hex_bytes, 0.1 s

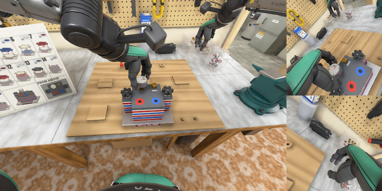R 287 248 554, 0 100 0, -6 0 100, 22, tips 15 28 125, 24 66 126, 6 66 125, -10 40 66, -21 39 60. L -9 233 269, 9 100 -3, -43 2 -90, 46, tips 15 -17 124, 24 -77 125, 6 -78 125, -10 -40 66, -21 -39 59. Base. Head 3 44. Camera 393, 0 75 66, 100 0 0

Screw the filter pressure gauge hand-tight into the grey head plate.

800800800800800800C3680080080080080080080080080080080080080080080080A7F480D8317FA583877800800800800800800800800800800800800800800800800800800800800
